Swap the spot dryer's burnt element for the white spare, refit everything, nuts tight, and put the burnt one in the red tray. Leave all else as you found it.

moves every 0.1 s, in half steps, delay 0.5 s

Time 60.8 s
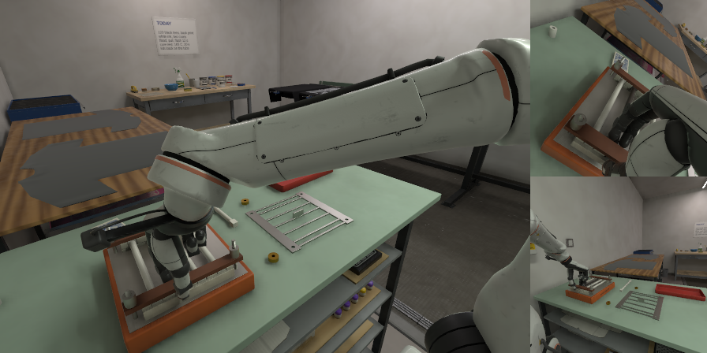C525 R457593341501600498443503582031t521541676i534592678m509592678r486557594l470555585e579507300

Ri499496499m500499499
Rt500509498i499492498m500495498r500501496l500501497
Rt501515496i498488497m500491497r500500496l501500496
R503494501t501517495m500491497r500500496l501501496
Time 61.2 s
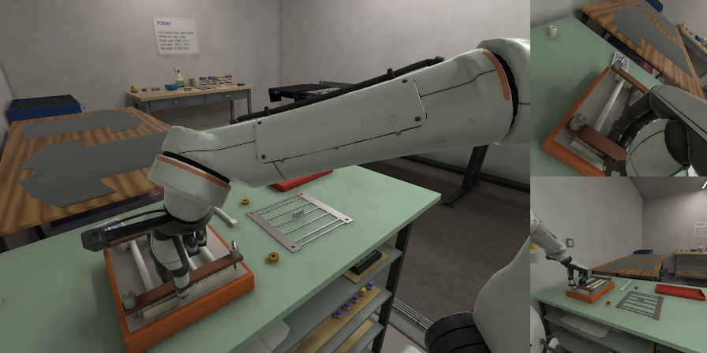C525 R457593341501600498443503582022t522544676i534587679m509588678r486557594l470555585e579507300

R503486501t501518495i498488497m499491497r500500496l501501496
R502480499r500500496
R502476499i498488496r500500496l501501497
R502482499r500501496l500501497
R502490499
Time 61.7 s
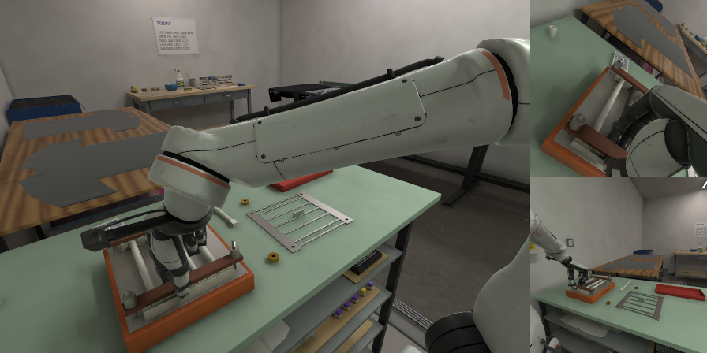C525 R457593341501600498443503582019t522546676i534586678m509587678r486557591l470556581e579507300

Rm500491496r499501496l500501497
hold
Rr499501497l500501497
R503492501
